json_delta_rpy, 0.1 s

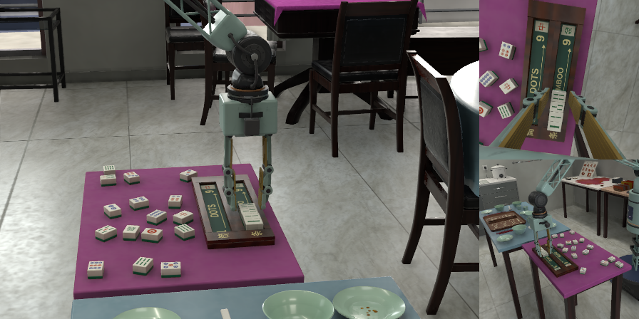R 859 520 52, 0 0 -100, 90 44 0, 55. Base. Camera 1344 -1051 736, -29 90 -34, 95 31 0

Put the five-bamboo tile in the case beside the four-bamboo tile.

{"arm": {"position": {"x": -2.7, "y": -1.6, "z": 5.9}, "rotation": {"roll": 0.0, "pitch": 0.0, "yaw": 0.5}}}
